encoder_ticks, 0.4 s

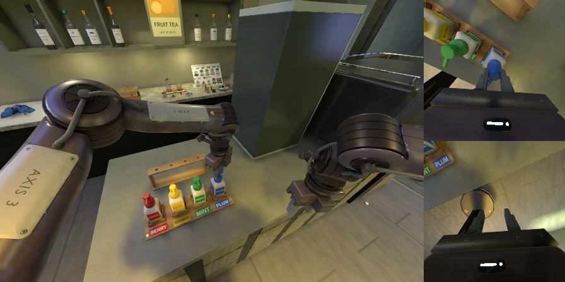R joints 142 66 -128 136 -84 21 -30, 342 -263 220, 0 0 -100, 8 -100 0, 44. L joints 113 -1 -119 75 -67 29 35, 523 -30 169, -1 0 -100, 76 -65 0, 24. Torso joints 823. Base. Camera 143 -3 646, 78 0 -63, 0 -100 0
3659,2801,595,3597,1093,2283,1702,44,3332,2039,697,2903,1284,2383,2451,24,823,0,0,2048

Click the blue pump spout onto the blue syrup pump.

3660,2803,596,3599,1093,2282,1703,44,3335,2039,699,2906,1282,2382,2452,13,824,0,0,2048
